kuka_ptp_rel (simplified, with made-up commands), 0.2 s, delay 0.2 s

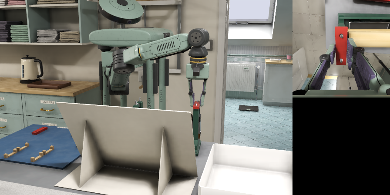R joints -23 117 -88 58 -68 105 78, 576 495 1061, 0 0 -100, 11 -99 0, 24. Torso joints 617. Base. Camera 1814 730 1358, -92 -33 -22, -34 94 -1

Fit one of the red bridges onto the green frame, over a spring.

GRIP(35.7)
